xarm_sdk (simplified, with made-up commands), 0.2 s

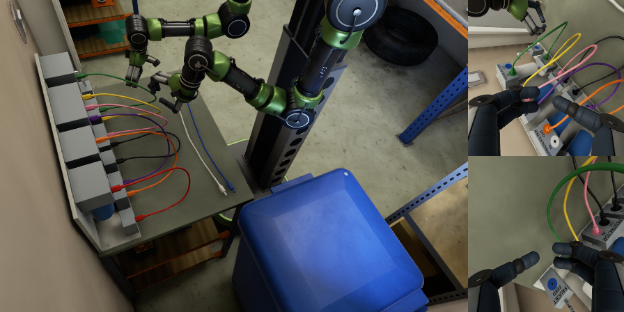R 476 -257 93, 35 36 -86, 45 74 50, 18, tips 0 -18 130, 12 17 130, -12 17 131. L 456 -6 293, 53 -52 -66, -27 64 -72, 17, tips 0 18 129, 12 -17 131, -12 -17 131. Base. Camera 640 678 1084, -33 -42 -84, -89 43 14
right.set_servo_cartesian([475.7, -257.2, 93.1, 150.0, 5.6, 145.4])
right.set_gripper_position(118)
right.move_thumb(0.0, -17.7, 129.8)
right.move_index(11.5, 17.0, 130.4)
right.move_middle(-11.5, 16.9, 130.9)
left.set_servo_cartesian([456.3, -6.5, 292.9, -132.7, 11.7, -145.1])
left.set_gripper_position(117)
left.move_thumb(0.0, 17.7, 129.3)
left.move_index(11.5, -16.8, 130.6)
left.move_middle(-11.5, -16.9, 130.7)
base.move(0.0, 0.0, 0.0)

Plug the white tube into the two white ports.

right.set_servo_cartesian([443.6, -265.3, 99.3, 152.6, 4.9, 135.1])
right.set_gripper_position(117)
right.move_thumb(0.0, -17.9, 129.6)
right.move_index(11.5, 16.8, 131.1)
right.move_middle(-11.5, 16.8, 131.0)
left.set_servo_cartesian([422.4, 55.1, 274.0, -135.1, 10.7, -136.6])
left.set_gripper_position(115)
left.move_thumb(0.0, 17.5, 129.2)
left.move_index(11.5, -17.2, 130.9)
left.move_middle(-11.5, -17.2, 130.7)
base.move(0.2, 0.0, 0.0)
